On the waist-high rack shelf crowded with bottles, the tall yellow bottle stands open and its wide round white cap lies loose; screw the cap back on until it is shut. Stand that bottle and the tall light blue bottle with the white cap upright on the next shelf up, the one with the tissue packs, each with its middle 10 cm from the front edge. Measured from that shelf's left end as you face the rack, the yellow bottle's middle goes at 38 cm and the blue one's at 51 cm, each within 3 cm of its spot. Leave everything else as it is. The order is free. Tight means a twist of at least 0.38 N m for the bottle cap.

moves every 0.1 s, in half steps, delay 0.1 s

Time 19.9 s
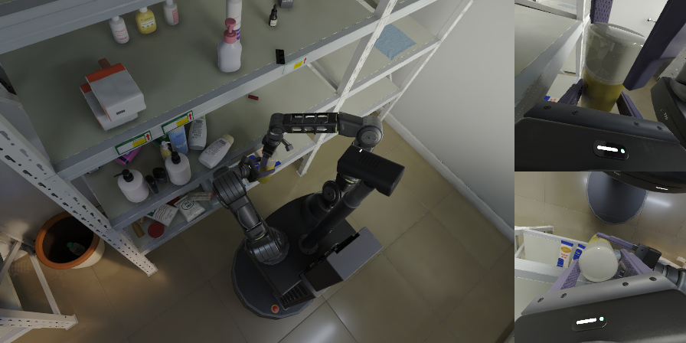C562 R549811430500600499472499404088e628721412 L553830433580539547551500414067e503732356

R502500499503396500500
R500498497500396500500
R502498499500396500500
R502500499500394500500
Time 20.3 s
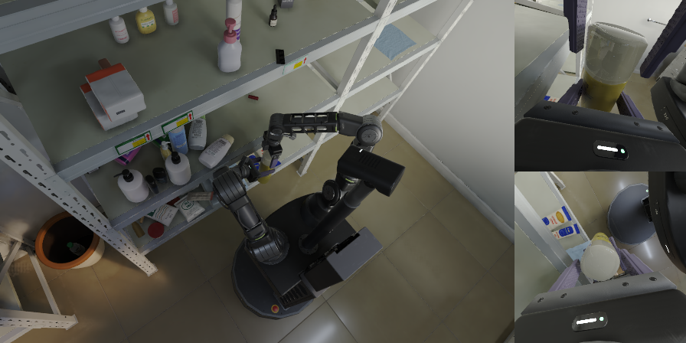C562 R549811430500600500549500413088e629722414 L552830433580539547551500414067e503732356

R503500497500394500500e503506513
R500498497500396500500
R502498499501396502500
R502498499501394502500
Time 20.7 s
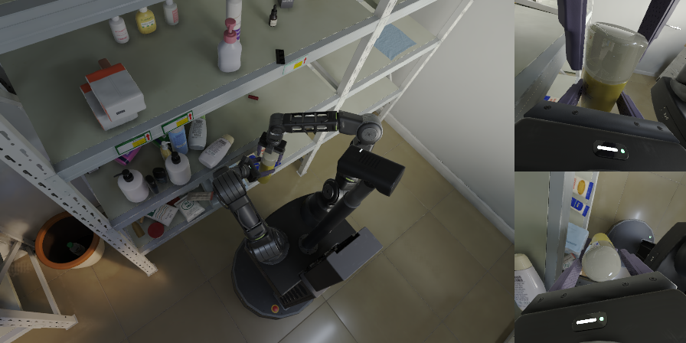C562 R549811430500600500594500466088e629723416 L552830433579539547551500414067e503732356

R502498499500396500500
R500498497500408500500e502510522
R500500497500428500500
R503500497500454500500
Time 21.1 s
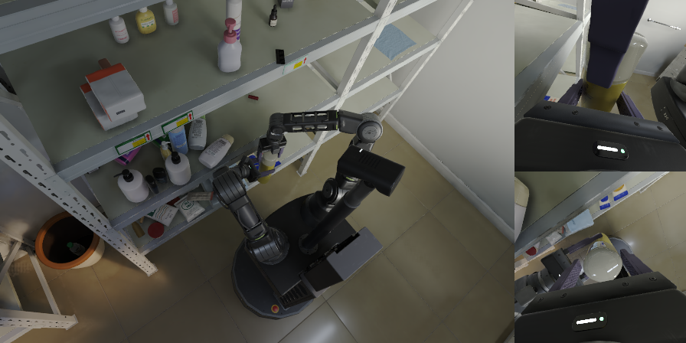C562 R549811430500600499593500538088e630724418 L552830433580539547551500414067e503732356

hold
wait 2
R500498497500500500464
hold
hold
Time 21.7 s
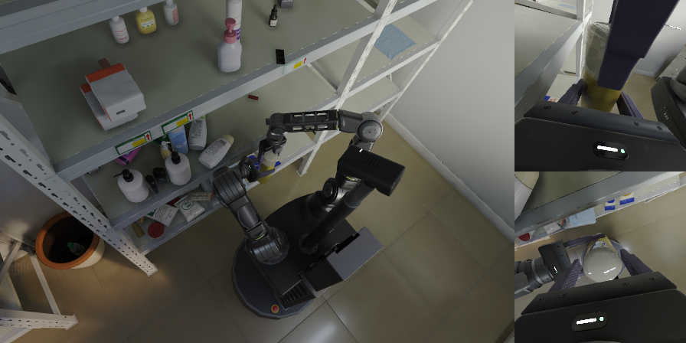C562 R549811430500600499586500551088e630725419 L553830433580539547551500414067e503732356

hold
hold
hold
hold
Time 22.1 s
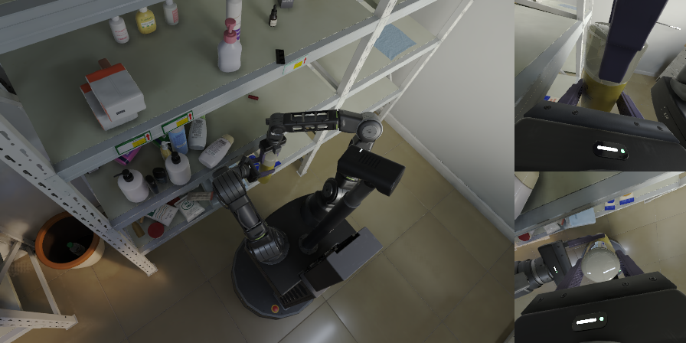C562 R549811430500600499586500550068e630725419 L552830433580539547551500414067e503732356

R500500497501500502500
R500500497501502502500
R500500497500516500500
R500500500500536500500
